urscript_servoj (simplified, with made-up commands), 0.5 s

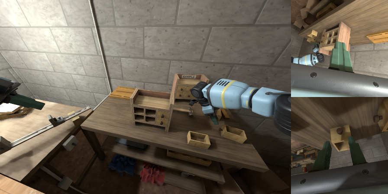R joints 124 30 -120 60 88 -102 145, 580 -413 902, -30 -54 -79, 87 -48 0, 35. L joints 73 63 -7 100 108 -100 -36, 478 373 1105, 26 -66 -71, 93 36 0, 0. Torso joints 404. Base. Head -1 35. Camera 203 -2 1327, 82 -2 -57, -2 -100 0
right: servoj([2.1617, 0.5267, -2.0962, 1.0432, 1.5291, -1.7837, 2.5301])
right: rq_move(174)
left: servoj([1.2674, 1.0984, -0.1185, 1.7428, 1.8894, -1.7405, -0.6282])
left: rq_move(255)
set_torso([0.404])
set_base([0.000, 0.000, 0.0000])
set_head([-0.0195, 0.6033])

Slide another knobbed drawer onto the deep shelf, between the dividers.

right: servoj([2.1429, 0.5485, -2.0995, 1.0587, 1.5084, -1.7562, 2.5349])
